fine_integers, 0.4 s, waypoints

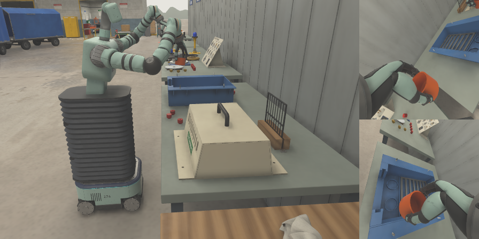R 524 -141 278, -12 -12 -99, 70 70 -17, 54, tips 13 7 104, 18 73 106, 4 73 106. L 474 349 381, 1 -1 -100, -95 30 -1, 54, tips 13 -7 105, 17 -73 105, 3 -74 105. Base. Camera 376 -1680 507, 8 93 -37, 100 -10 -2
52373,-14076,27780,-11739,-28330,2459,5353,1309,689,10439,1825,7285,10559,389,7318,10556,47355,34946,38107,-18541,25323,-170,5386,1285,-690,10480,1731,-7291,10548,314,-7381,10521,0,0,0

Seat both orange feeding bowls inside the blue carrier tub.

52316,-14186,27807,-11736,-28334,2444,3873,1357,2292,10270,1718,6152,10464,347,6620,10420,47300,34910,38161,-18534,25310,-154,3889,1351,-2489,10243,1673,-6151,10518,346,-6765,10411,220,2350,-120
